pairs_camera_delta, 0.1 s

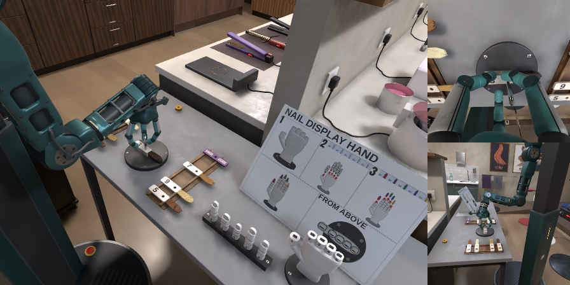R -236 -11 969, -9 77 63, 30 62 -72, 27, tips 0 -14 153, 12 7 152, -32 19 153. Base. Camera 701, 8 -75 -66

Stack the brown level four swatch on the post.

position x=-18 y=-36 z=-7 rotation rx=-0.1 ry=-0.1 rz=+0.0 grip=-1 thumb thumb_x=+0 thumb_y=+0 thumb_z=+0 index index_x=+0 index_y=+0 index_z=+0 middle middle_x=+0 middle_y=+0 middle_z=+0 | base forward=+0 left=+0 turn_left=+0.0
